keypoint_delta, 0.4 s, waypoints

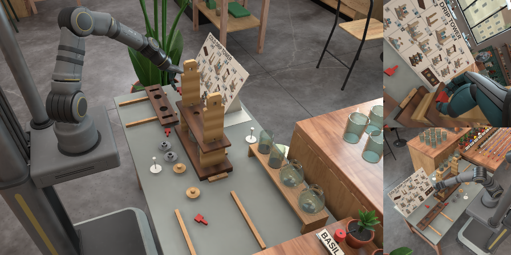R -71 795 1130, 5 97 -23, 97 1 23, 21, tips 13 23 104, 17 56 105, 4 56 105. Base. Camera 1011, -2 67 74, 100 3 0

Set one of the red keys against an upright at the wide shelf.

R526533498525500503493500502t502519493i500488496m500493498 B500500500
